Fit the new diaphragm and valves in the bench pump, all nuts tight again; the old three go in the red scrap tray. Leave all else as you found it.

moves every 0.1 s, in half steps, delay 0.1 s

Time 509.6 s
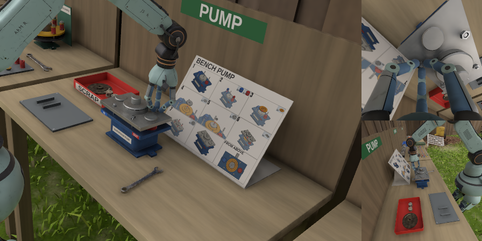C528 R497651553491600500412492547010t500486646i511506647m490506647e435545518

R500504500494566501500t500503499i494497497m505496497
R500504500492596501500t500504498
R500504500492612501500i495498497
R500504498492616501500
R500504498490614501500i497501499
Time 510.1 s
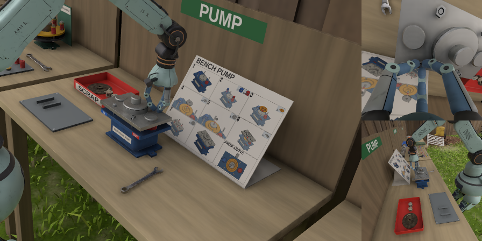C528 R497651553491600501478497598007t500487645i509504645m490506646e435545518

R500504500490616501500
R500504500490614501500t500502500m504495497
R500504498490612501500
R498504498490614501500t500501500m504494497
R498504498492614501500m504495497
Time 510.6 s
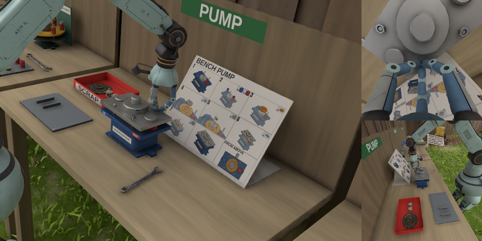C528 R497651553491600500566506575007t500488646i509505646m490506646e435545518

R498504498492614501500
R498504498490614501500
R498504498490614501500
R498504500490614501500i496500498m505495497
R496504498490612501500
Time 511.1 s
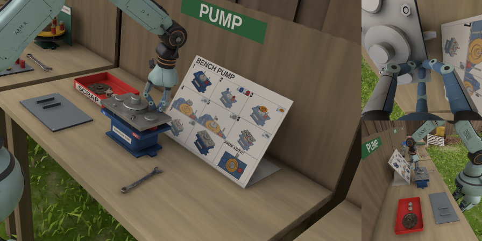C528 R497651553491600500598508480007t500488645i509505646m490506646e435545518

R496504498490614501500
R498504500492616501500i496499499
R498504500492614501500
R498504500490616501500i496497498m504499498
R498504502490614501500t500501499m503500499
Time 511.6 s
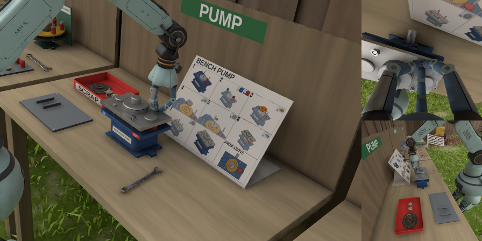C528 R497651552491600500521502402005t500488645i510506646m492503644e435545518

R498506502490614501500m502501500
R498506500490614501500i495498498m502499500
R498506500490614501500i495499498m501499500
R498506502492610499500i494500498
R498506502494574499500
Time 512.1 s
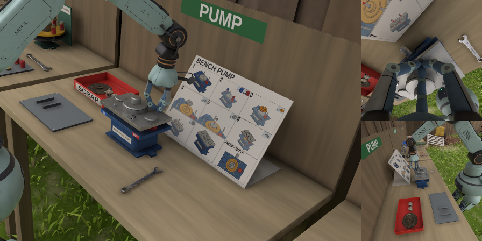C528 R497651552491600500435494425005t500488645i510504645m493505645e435545518

R498506502498530500500i496499499m502498499
hold
hold
R500498502i497500499m501498499
R500488502500500500500t500499501i500502500m498500500
